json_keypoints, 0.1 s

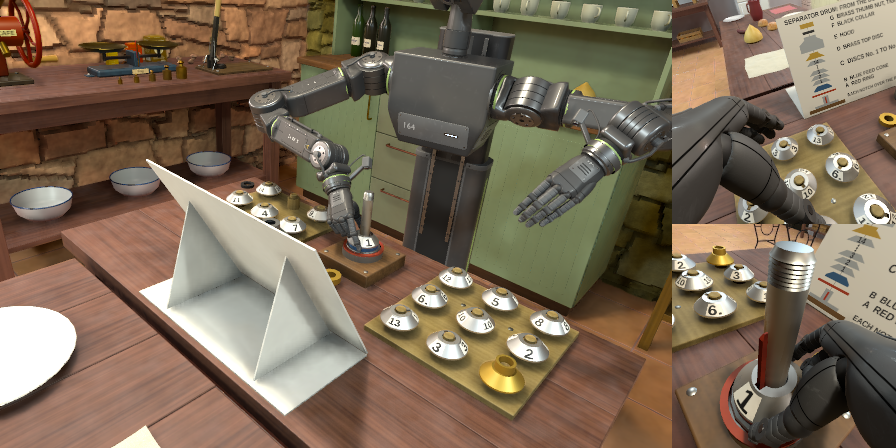R 463 1 827, -18 49 -85, 94 35 0, 44, tips 13 1 105, 13 79 106, 6 38 53, -9 36 47, -18 35 43. L 472 331 1012, -9 -49 -87, -98 17 0, 81, tips 13 10 103, 18 -89 104, 3 -89 105, -11 -90 102, -24 -88 86. Base. Camera 1342 441 1346, -78 -45 -45, -53 84 8
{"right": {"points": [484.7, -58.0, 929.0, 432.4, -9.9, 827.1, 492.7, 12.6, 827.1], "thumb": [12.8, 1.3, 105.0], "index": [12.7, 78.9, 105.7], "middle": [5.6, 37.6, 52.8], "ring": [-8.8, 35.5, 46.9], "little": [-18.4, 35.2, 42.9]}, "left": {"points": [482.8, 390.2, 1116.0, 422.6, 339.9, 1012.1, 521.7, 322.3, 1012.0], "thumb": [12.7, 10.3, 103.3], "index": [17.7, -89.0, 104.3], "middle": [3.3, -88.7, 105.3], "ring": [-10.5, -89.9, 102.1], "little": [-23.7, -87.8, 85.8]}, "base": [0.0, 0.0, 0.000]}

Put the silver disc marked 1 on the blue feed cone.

{"right": {"points": [484.7, -58.0, 929.1, 439.6, -7.2, 827.2, 485.5, 9.9, 827.2], "thumb": [12.7, 12.6, 104.9], "index": [13.6, 67.1, 106.4], "middle": [5.7, 37.7, 52.8], "ring": [-8.9, 35.6, 46.7], "little": [-18.1, 35.3, 43.0]}, "left": {"points": [482.7, 390.0, 1116.1, 429.5, 338.5, 1012.2, 514.7, 323.4, 1012.1], "index": [14.0, -89.0, 104.2], "middle": [3.8, -44.8, 84.8], "ring": [-10.0, -46.8, 88.7], "little": [-20.6, -57.3, 88.3]}}
